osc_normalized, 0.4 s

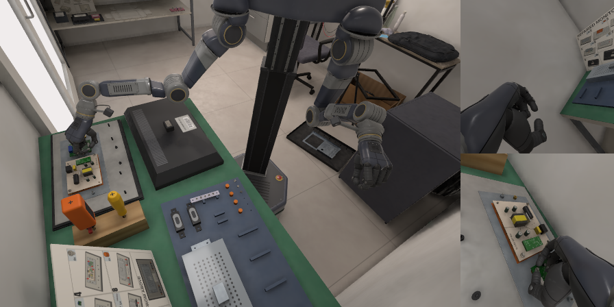R 442 -667 27, 0 0 -100, 96 -28 0, 3, tips 17 33 106, 19 59 109, 7 43 66, -10 42 59, -22 41 53. L 499 269 210, 57 0 -82, -82 -1 -57, 6, tips 17 -32 107, 18 -62 108, 6 -43 74, -10 -40 66, -21 -39 59. Base. Camera 934 -50 749, -65 -8 -75, -21 98 7

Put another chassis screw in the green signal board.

[0.003, 0.034, 0.129, 0.001, 0.001, 0.021, 0.89, 0.000, -0.003, 0.006, -0.002, 0.006, -0.002, 0.000, 0.000, 0.027, 0.001, -0.013, 0.024, -0.003, -0.002, 0.023, 0.000, 0.000, 0.000, 0.000, 0.000, 0.000, 0.87, 0.000, 0.000, 0.000, 0.000, 0.000, 0.000, 0.000, 0.000, 0.000, 0.000, 0.000, 0.000, 0.000, 0.000, 0.000, 0.000, 0.000, 0.000]
